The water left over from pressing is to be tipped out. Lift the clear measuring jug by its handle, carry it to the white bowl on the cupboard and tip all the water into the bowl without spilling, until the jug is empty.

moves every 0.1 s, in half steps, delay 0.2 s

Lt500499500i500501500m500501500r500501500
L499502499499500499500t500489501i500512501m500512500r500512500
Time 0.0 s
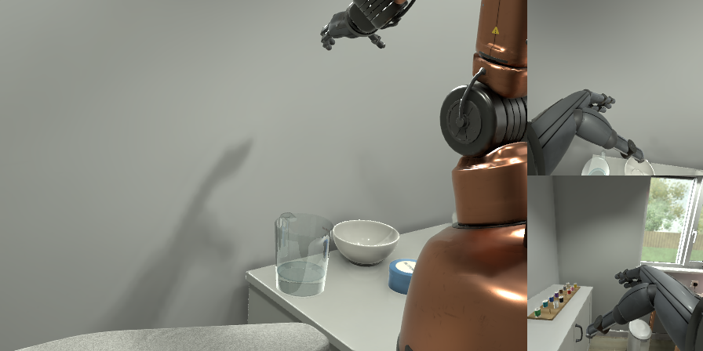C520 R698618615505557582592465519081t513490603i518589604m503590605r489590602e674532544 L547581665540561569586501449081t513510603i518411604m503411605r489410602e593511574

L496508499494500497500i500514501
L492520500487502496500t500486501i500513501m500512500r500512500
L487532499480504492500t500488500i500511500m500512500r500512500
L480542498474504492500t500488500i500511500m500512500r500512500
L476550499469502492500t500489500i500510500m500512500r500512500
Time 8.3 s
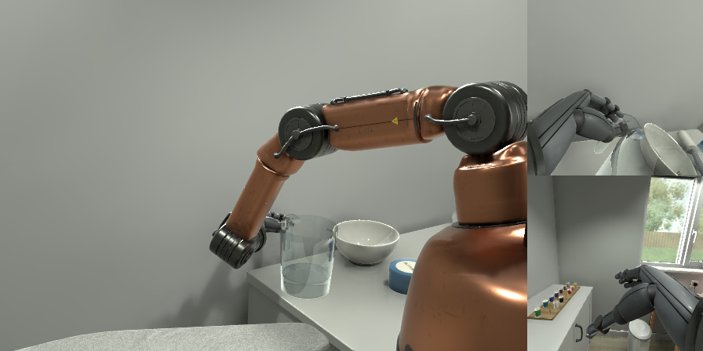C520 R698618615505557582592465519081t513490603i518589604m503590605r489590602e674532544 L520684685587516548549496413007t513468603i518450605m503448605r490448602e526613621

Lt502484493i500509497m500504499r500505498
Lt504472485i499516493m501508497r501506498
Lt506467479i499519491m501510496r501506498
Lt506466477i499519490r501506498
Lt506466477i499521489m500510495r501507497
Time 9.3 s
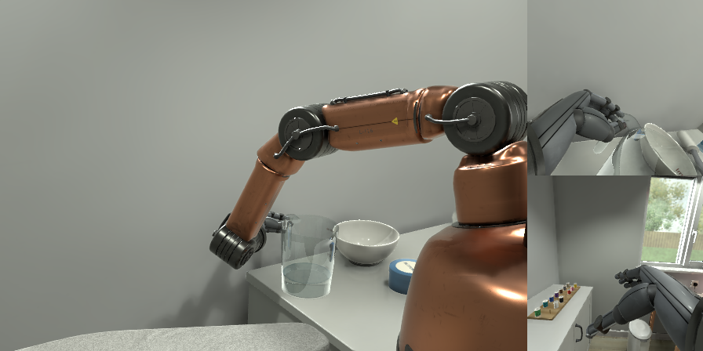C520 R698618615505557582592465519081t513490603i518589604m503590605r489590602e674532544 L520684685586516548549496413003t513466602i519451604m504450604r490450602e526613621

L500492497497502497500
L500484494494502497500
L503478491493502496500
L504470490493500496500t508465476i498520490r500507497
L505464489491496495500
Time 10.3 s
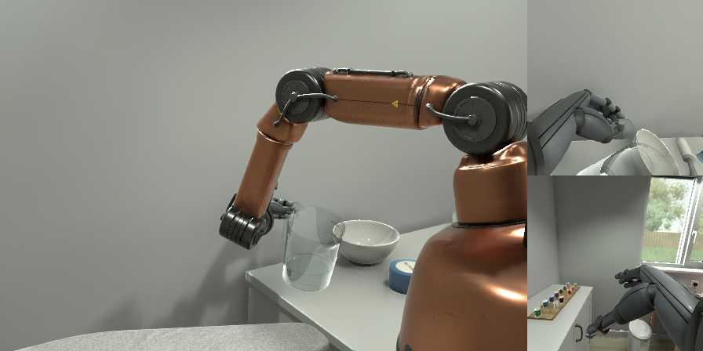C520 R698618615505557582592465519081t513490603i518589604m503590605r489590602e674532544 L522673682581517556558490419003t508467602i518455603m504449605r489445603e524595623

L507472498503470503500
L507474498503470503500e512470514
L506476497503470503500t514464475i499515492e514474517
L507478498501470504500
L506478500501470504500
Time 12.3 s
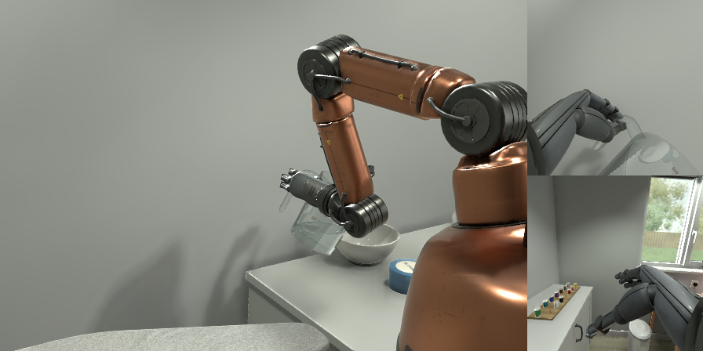C520 R698618615505557582592465519081t513490603i518589604m503590605r489590602e674532544 L526657683485522597592539505004t513467603i516452604m503451604r490450601e534588636

L510502498496482524500e619508587
L511494503498484526500t512464474i501519491m501508497r500504499e622512575
L509494503498482526500e594520549
L504498499496482524500e576526531
L504500496496482524500e564526523
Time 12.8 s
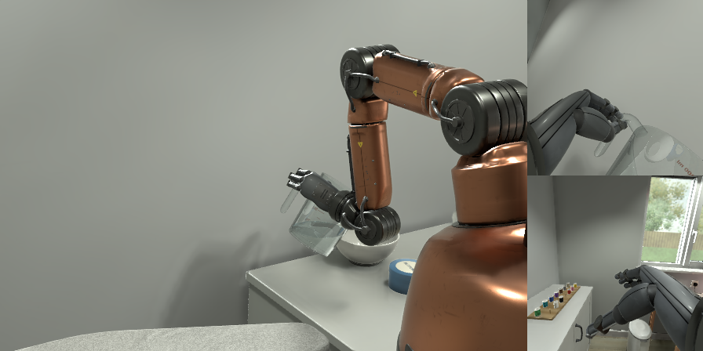C520 R698618616505557582592465519081t513490603i518589604m503590605r489590602e674533544 L527658683465519592578560517003t515467603i516451604m503451604r489452601e558593651

L507498498498484523500e558528517
L508502500496484521500e550532512
L507500501498486520500t509465475i500521490m501508496e540524508
L504500499498488517500e530526504
L503500497497488514500e530520504
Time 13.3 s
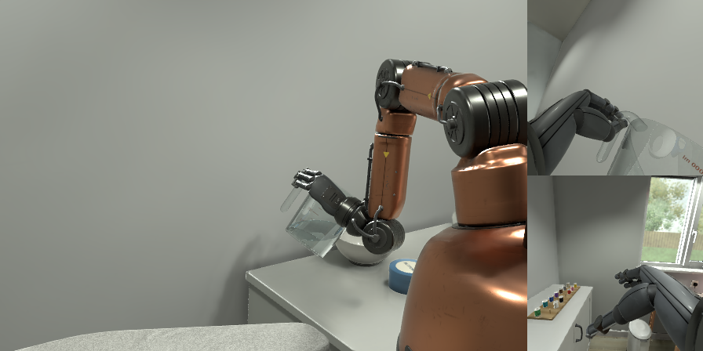C520 R698618615505557582592465519081t513490603i518589604m503590605r489590602e674532544 L528658682449512585559576525002t516466602i517450605m503452604r490454601e573600655

L504500499499490513500
L504500499499494510500t506466476m500509495e518516501
L501498499499496507500
L501498499499496504500e518508501
L501498499500496503500e518508501
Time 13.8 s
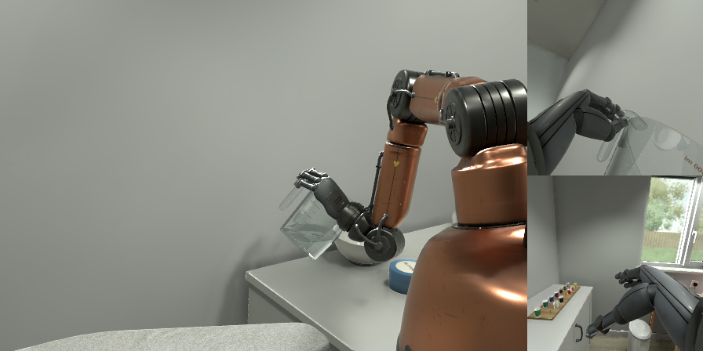C520 R698618615505557582592465519081t513490603i518589604m503590605r489590602e674532544 L529658682442507581549583528002t517466602i519450605m504452604r489454601e578604656

Le511506500
hold
L500498500500500500500
Lt505466477i497522489
hold
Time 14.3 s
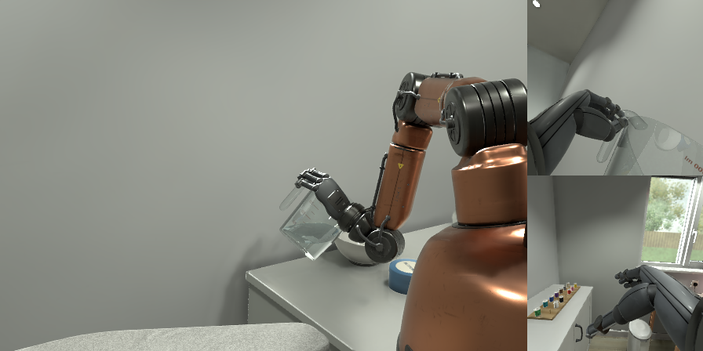C520 R698618615505557582592465519081t513490603i518589604m503590605r489590602e674532544 L529658682440506579546584528002t517466602i519450605m504452604r490454601e581606656

hold
hold
hold
Lt504466477i498523488
hold
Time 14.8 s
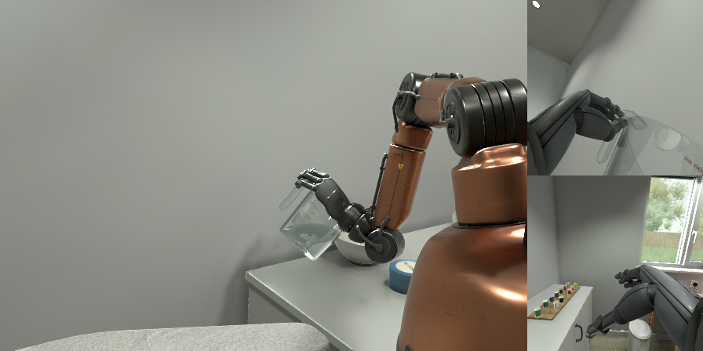C520 R698618615505557582592465519081t513490603i518589604m503590605r489590602e674532544 L529659682440506579546584528002t517466602i519450605m504452604r489454601e581606656

L500496500500500500500
L503496500499500504500
L507498501495500509500e520514500
L510498504493500513500e537520499
L511498505492500514500t504467478e540518499
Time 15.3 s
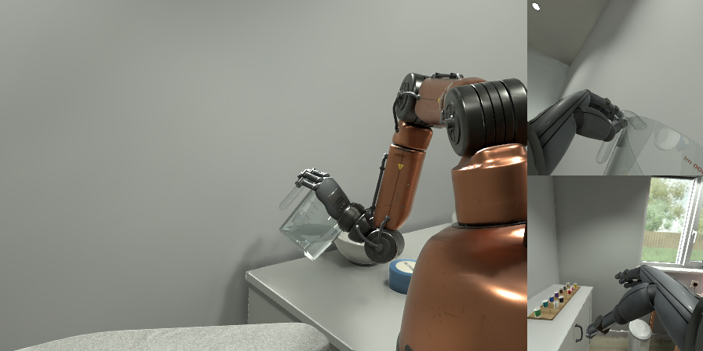C520 R698618615505557582592465519081t513490603i518589604m503590605r489590602e674532544 L530658682439506579543586527002t516466602i517450605m503451604r489454601e583607656

L511496505490500516500e532518498
L511496505492500514500e525516497
L510496504495498511500e523514497
L509498503496498510500e520512497
L507496501496500507500t502467478r500501500e520510497
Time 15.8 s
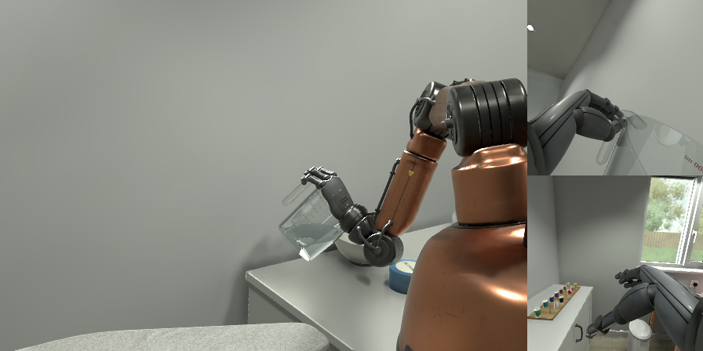C520 R698618615505557582592465519081t513490603i518589604m503590605r489590602e674532544 L532658684439503579532593520002t516466602i517450605m503452604r489454600e590611656

L506496503497500506500e520508497
L506496503497500506500e520508497
L506496503496500504500e516504498
L506494500496500504500e517508497
L506494500497500506500e517506497
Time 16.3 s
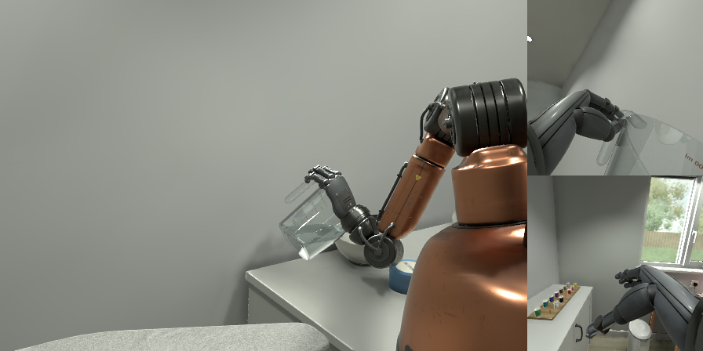C520 R698618615505557582592465519081t513490603i518589604m503590605r489590602e674532544 L534658685438502579525595517002t516466602i517450605m503452604r489454601e596614654

L504496501497500506500t502467478i499524487e518508495
L506496503499500504500e518508495
L506494503499500504500e518508495
L504494501497500506500e518508495
L504496501497500506500e517508494
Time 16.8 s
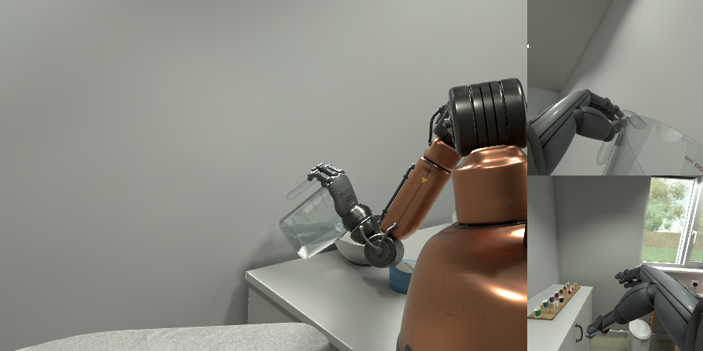C520 R698618615505557582592465519081t513490603i518589604m503590605r489590602e674532544 L536657685438501579520597515002t516466602i518450605m503452604r489454601e601616653

L506496500496500504500t501467478e517508494
L506496503497500503500e515506495
L506496503499500504500e517508494
L506496503497500506500e518510493
L507496501497500506500e514508494
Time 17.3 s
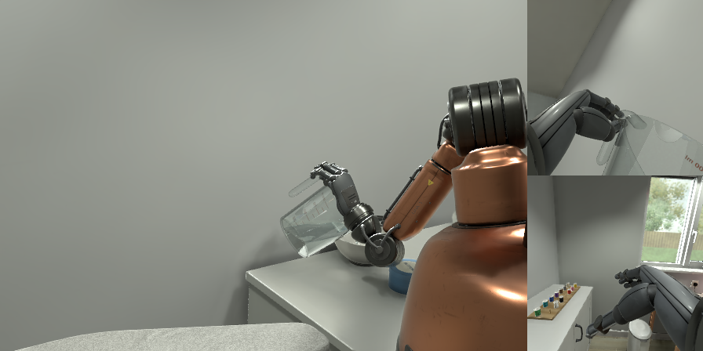C520 R698618615505557582592465519081t513490603i518589604m503590605r489590602e674532544 L537656686439500579516598512002t516466602i518450605m503452604r489454601e606618652

L506494500499500504500e514508494
L504496501497500503500t500467479r501501500e518508493
L506496503496500504500e515510493
L506494503497498506500e515510493
L506496503497498506500e517510491
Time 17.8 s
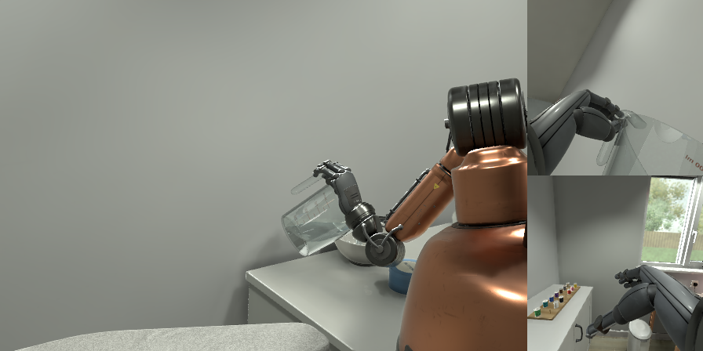C520 R698618615505557582592465519081t513490603i518589604m503590605r489590602e674532544 L538656687439500579512599510002t515466602i518450605m503452604r490454601e609620650

L509496503497500506500e514510491
L509496503497500506500e508506494
L506496503496500507500
L507496504496500507500t499467478
L509496503497500506500
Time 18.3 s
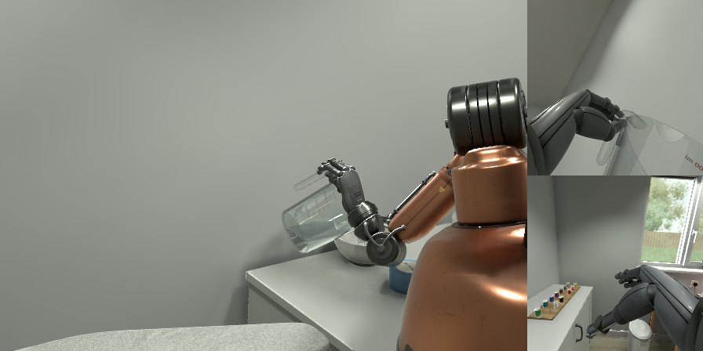C520 R698618615505557582592465519081t513490603i518589604m503590605r489590602e674532544 L540655688438498579507599507002t515466603i518450605m503452604r490454601e613622648

L510496504497500506500
L510494504496500507500
L510494504496500507500
L510494504496500507500
L510494504496500507500
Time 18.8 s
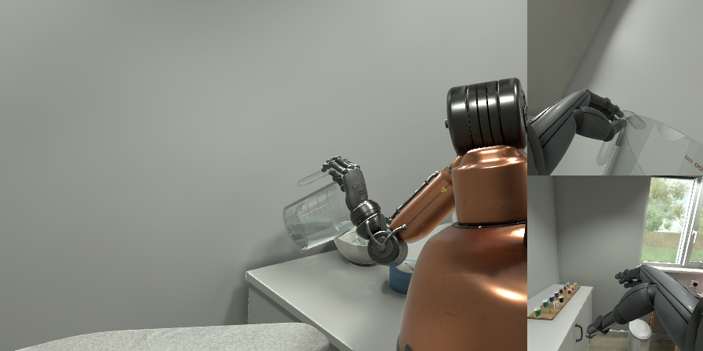C520 R698618615505557582592465519081t513490603i518589604m503590605r489590602e674532544 L542654689438497579501600504002t515466602i518450605m503452604r490454601e615623647

L510494504496500507500
L511496505496500507500
L513496507495500509500
L513494507495500509500
L514492505496500510500
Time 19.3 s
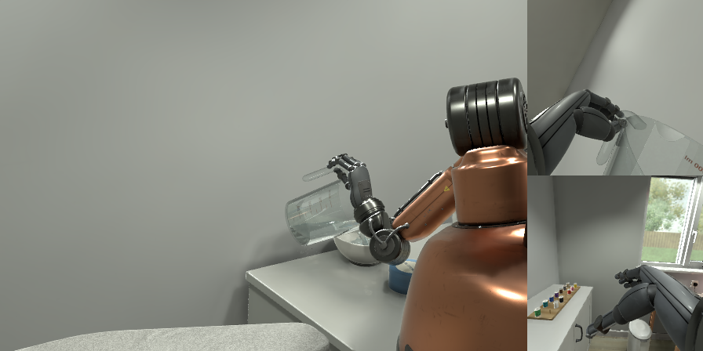C520 R698618615505557582592465519081t513490603i518589604m503590605r489590602e674532544 L546653691438496579493600500002t515466602i518450605m503452604r490454601e617623647

L516492507496500510500
L517492508493500510500
L519492510493502510500t498467478i498525486r500501500
L520494511495502511500
L520494511493500513500
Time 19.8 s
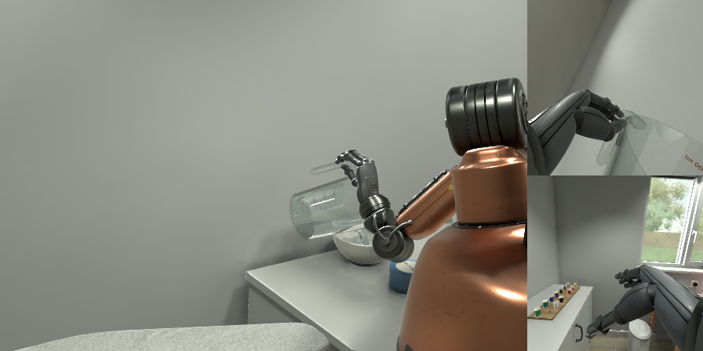C520 R698618615505557582592465519081t513490603i518589604m503590605r489590602e674532544 L550652693439495579485599495002t515466602i518450605m503452604r490454601e620622646

L523494511492500514500
L523494511493500516500
L524494512493500516500
L524496512490500516500
L524498512490500516500
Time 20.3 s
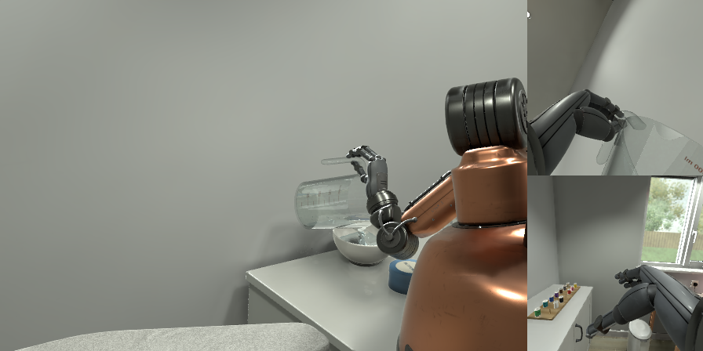C520 R698618615505557582592465519081t513490603i518589604m503590605r489590602e674532544 L556650697440492580472595489002t514466602i518450605m503451604r490454602e623622644

L524498512492500517500
L524498512492500514500
L519498510493500513500
L513500507495500509500
hold
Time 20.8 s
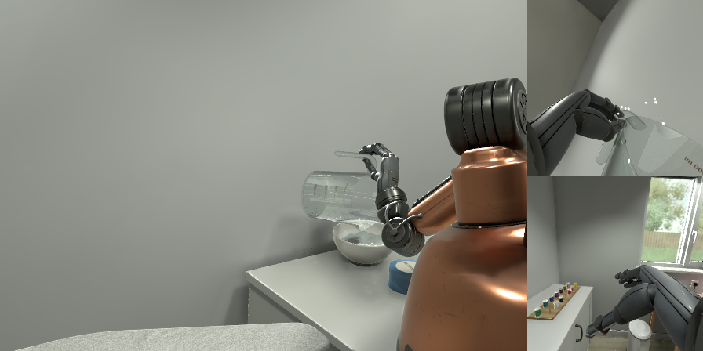C520 R698618615505557582592465519081t513490603i518589604m503590605r489590602e674532544 L563650700441490580459589481002t514466602i518450605m503451604r490454602e627622642

hold
Lt498468479m501509496
L500498500
hold
L500496500
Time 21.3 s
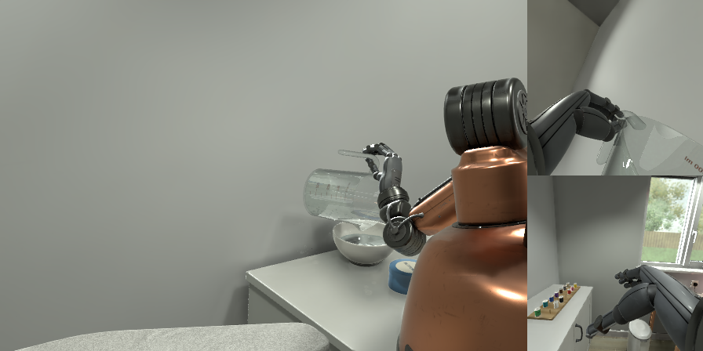C520 R698618615505557582592465519081t513490603i518589604m503590605r489590602e674532544 L563650700441490580458589480002t514466602i518450605m504451604r490454602e627622642

hold
hold
hold
hold
hold
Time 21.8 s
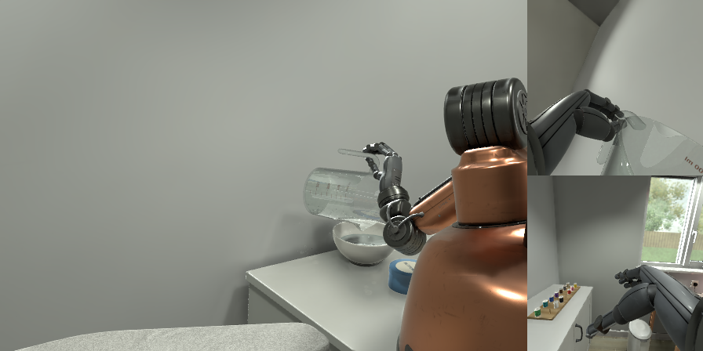C520 R698618615505557582592465519081t513490603i518589604m503590605r489590602e674532544 L564650701441490580458589480002t514466602i518450605m504451604r490453602e627622642

L497498497501500499500
L493498496504500493500
L487496493507500490500
L481494488508500486500
L474494484511500480500
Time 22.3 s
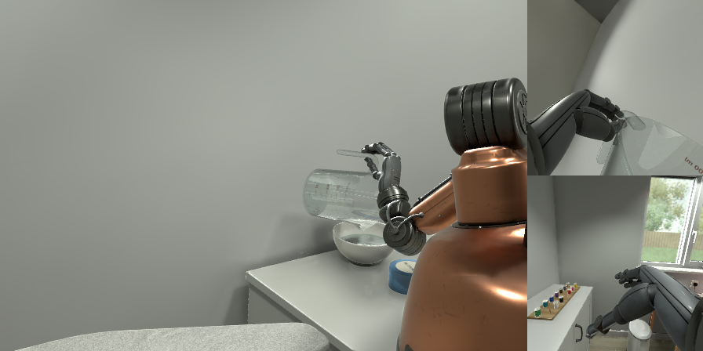C520 R698618615505557582592465519081t513490603i518589604m503590605r489590602e674532544 L563650700441490580461590482002t514466602i518450605m504451604r490453602e627622642

L467492482512500476500e494500503
L463492481515500473500e499506499
L461492477518500470500e496498504
L459490477516500469500
L459490477516500469500
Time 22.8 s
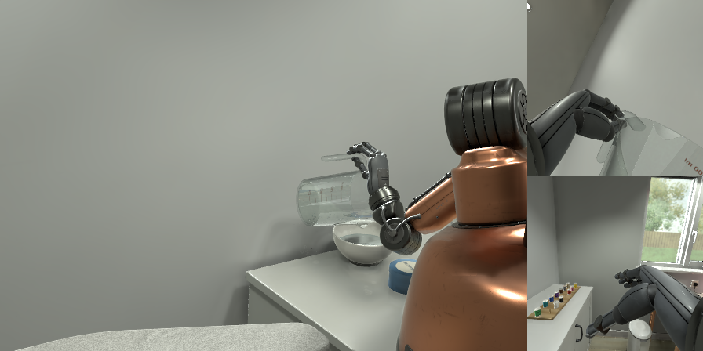C520 R698618615505557582592465519081t513490603i518589604m503590605r489590602e674532544 L553648695439494579485599495002t514466602i518450605m504451604r490453602e625621644

L459492477518500467500
L461494477518500467500
L463496475516500469500t498468480r500504499
L464500474516500469500
L464502474516502469500
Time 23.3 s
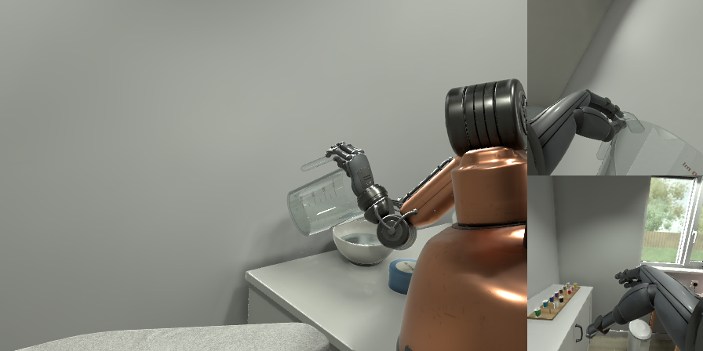C520 R698618615505557582592465519081t513490603i518589604m503590605r489590602e674532544 L542647689439500579516598511003t513466602i518451605m504450605r490452603e620616648

L467504474516502469500m500510494r501506498
L468506472516502466500
L470506474516502466500t501467479i498522488
L471508472516502469500
L471510472516502469500
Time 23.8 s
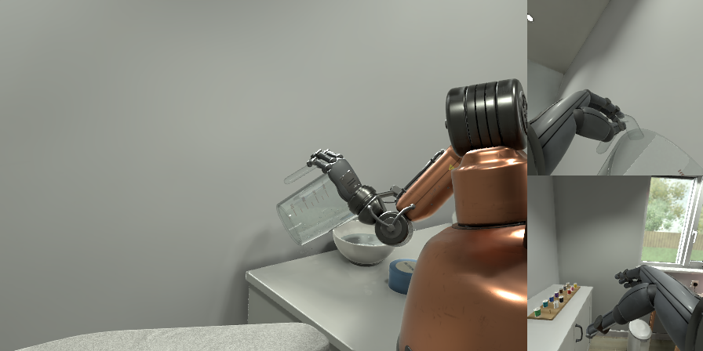C520 R698618615505557582592465519081t513490603i518589604m503590605r489590602e674532544 L534648682441506581542587524003t511467603i518453604m504451604r490451603e617611651

L473514471515502467500
L474514472515502467500t503466479i498521488r501509496
L475514471515502467500
L475516471515504467500
L474518469516504466500
